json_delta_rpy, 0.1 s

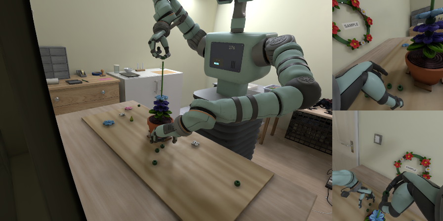R 509 35 1137, -6 49 -87, 99 13 0, 5, tips 15 25 90, 15 50 91, 6 37 55. L 566 130 872, -27 -42 -87, -84 55 0, 45, tips 13 0 104, 12 -79 105, 5 -37 62. Camera 901 557 1207, -58 -72 -37, -79 61 5

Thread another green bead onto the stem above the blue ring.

{"right": {"position": {"x": 0.2, "y": -0.3, "z": -1.9}, "grip": 0.00}, "left": {"grip": 0.57}}
